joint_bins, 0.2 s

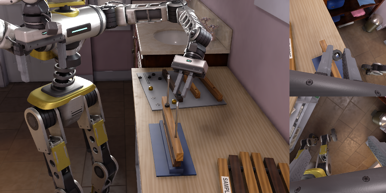R joints -7 124 29 110 -51 95 -147, 336 -322 437, 0 0 -100, 0 -100 0, 110. L joints 98 34 -102 80 -48 51 -51, 545 39 296, 10 -70 -71, -99 -14 0, 19. Torso joints 465. Base. Camera 1054 -799 778, -55 70 -46, 78 62 1

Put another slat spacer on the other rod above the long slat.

128 128 128 128 128 128 128 255 126 124 127 127 126 124 129 30 128 128 128 128
